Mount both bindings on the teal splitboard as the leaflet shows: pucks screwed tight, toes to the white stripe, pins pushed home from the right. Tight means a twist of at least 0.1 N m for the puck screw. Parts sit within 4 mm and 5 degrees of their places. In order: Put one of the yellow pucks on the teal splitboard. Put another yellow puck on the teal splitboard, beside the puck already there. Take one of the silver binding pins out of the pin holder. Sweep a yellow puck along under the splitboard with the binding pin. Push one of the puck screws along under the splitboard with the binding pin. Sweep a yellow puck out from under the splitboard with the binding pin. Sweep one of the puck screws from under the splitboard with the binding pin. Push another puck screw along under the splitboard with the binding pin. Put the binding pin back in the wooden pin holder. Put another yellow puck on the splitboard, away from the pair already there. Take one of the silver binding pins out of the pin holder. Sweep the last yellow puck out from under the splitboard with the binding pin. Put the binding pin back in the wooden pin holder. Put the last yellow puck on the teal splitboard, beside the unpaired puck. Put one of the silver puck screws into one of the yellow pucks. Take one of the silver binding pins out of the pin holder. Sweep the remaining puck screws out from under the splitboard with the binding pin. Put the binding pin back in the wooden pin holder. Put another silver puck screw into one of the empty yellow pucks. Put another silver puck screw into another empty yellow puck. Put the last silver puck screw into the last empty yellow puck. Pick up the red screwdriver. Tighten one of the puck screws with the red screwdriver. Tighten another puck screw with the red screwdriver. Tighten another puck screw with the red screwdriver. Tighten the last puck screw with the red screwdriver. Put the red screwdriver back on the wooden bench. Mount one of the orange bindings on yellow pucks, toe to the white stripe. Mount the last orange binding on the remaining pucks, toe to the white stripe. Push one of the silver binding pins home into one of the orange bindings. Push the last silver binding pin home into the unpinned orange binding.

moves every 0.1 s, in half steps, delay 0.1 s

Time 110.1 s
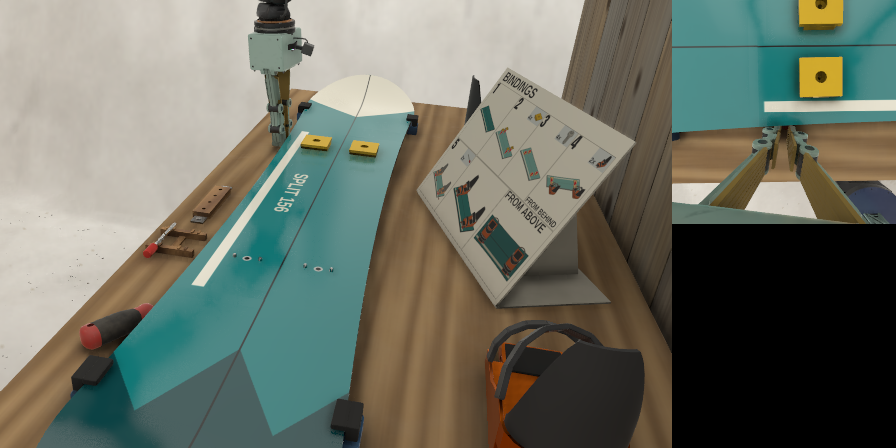C527 R473620604508600498465501406012e378475557

R497500510498542502500
R499500508500542500500
R500502514500546500500
R495500519500544500500
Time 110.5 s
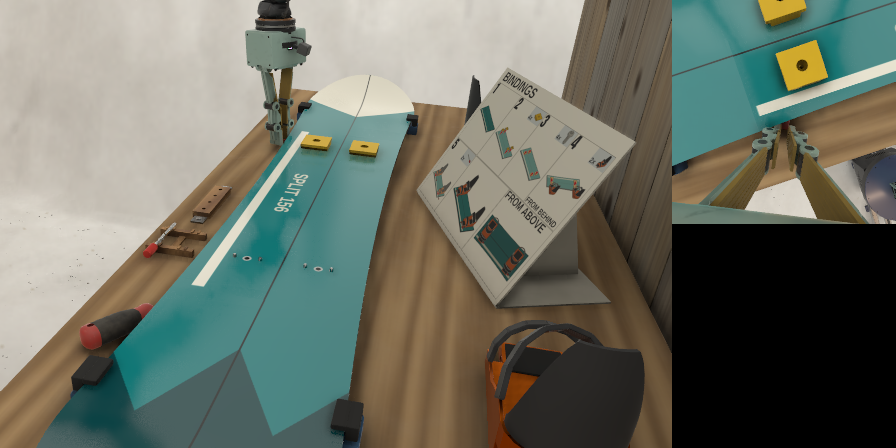C527 R472620606507600494438500422012e378477559

R466502513500516500500
R436500499500482498500
R421496490502468498500
R422496480500464502500
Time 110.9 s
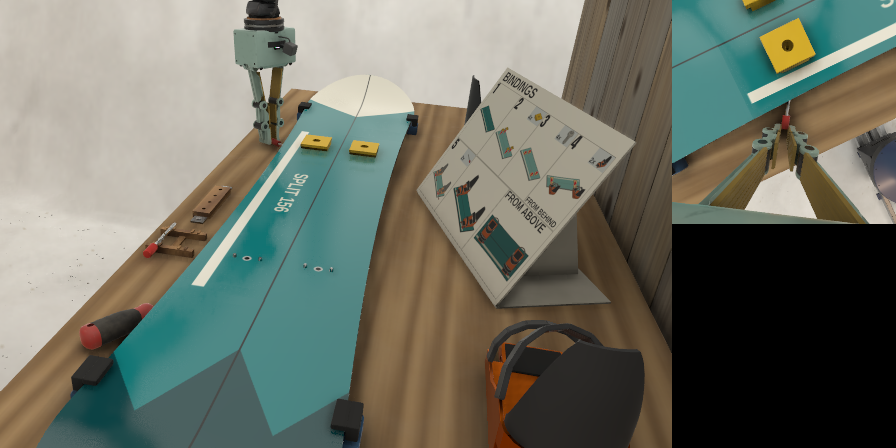C527 R463621608508600495434501425012e374474561

R440498443497460504500
R457500405499454504500
R469498380501450506500
R472498377499448506500
